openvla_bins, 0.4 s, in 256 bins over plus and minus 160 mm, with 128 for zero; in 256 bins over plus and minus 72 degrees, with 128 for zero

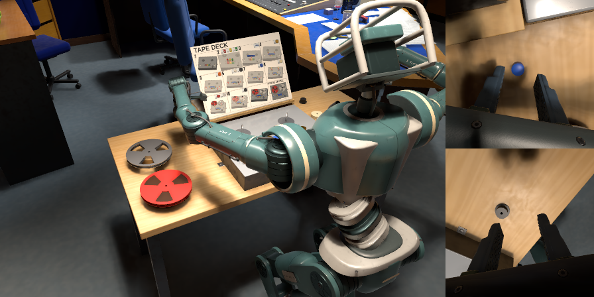R 601 -205 1390, 2 81 59, 94 18 -29, 44. L -133 -76 1429, 18 79 59, 2 59 -81, 38. Base. Camera 838, -2 -81 -59

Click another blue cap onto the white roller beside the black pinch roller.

128 128 128 128 128 128 102 127 145 141 128 128 128 88 128 128 128
